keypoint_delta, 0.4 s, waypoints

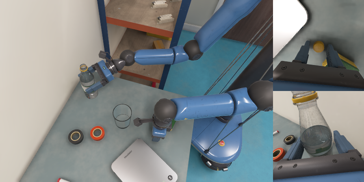R -201 656 457, -84 26 -47, -49 0 87, 81. L 118 742 260, 0 100 0, 13 0 99, 47. Camera 1540, 4 84 54, 100 -4 0

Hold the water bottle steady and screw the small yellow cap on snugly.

R496501498501501499501501499 L501505500499501501499501501
